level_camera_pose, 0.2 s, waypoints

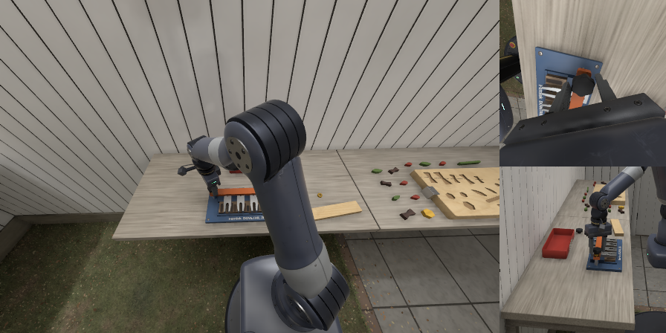R -156 584 398, 0 100 0, -53 0 85, 48. Base. Camera 673, 0 75 66, 100 0 0
R461646349500600500447500585048 B500500500

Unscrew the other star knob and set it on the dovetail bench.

R461646349500600500495500600048
